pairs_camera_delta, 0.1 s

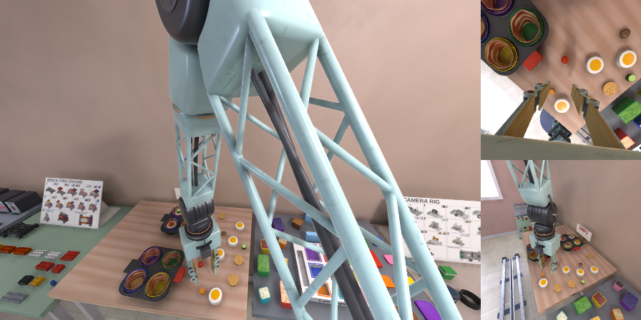R -140 443 636, -2 90 44, 86 -21 46, 60. Base. Camera 1597, 0 -90 -44

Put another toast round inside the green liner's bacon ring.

position x=+52 y=+4 z=+6 rotation rx=+0.0 ry=+0.8 rz=-0.7
